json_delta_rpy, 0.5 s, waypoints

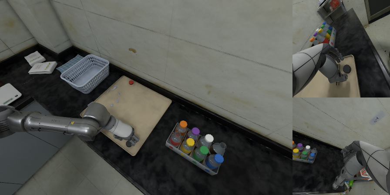R 631 -151 1206, 0 0 -100, 100 0 0, 104, tips 9 -10 133, 25 112 135, 7 113 135, -11 113 131. L 485 322 809, 0 0 -100, -65 76 0, 49, tips 13 -18 134, 26 -83 135, 7 -84 135, -11 -43 71. Base. Camera 451 71 1470, 33 50 -80, 81 -58 -3

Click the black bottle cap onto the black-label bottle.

{"right": {"position": {"x": -0.3, "y": 0.1, "z": 0.1}, "rotation": {"roll": 0.1, "pitch": 0.0, "yaw": 0.0}}, "left": {"position": {"x": 2.2, "y": -4.6, "z": -38.3}, "rotation": {"roll": 0.0, "pitch": 0.0, "yaw": 9.3}, "thumb": {"thumb_x": 0.1, "thumb_y": 0.4, "thumb_z": 0.0}, "middle": {"middle_x": -0.7, "middle_y": 0.1, "middle_z": 0.1}, "ring": {"ring_x": 0.0, "ring_y": -0.5, "ring_z": -0.6}}, "base": {"forward": -0.1, "left": 0.0, "turn_left": 0.0}}
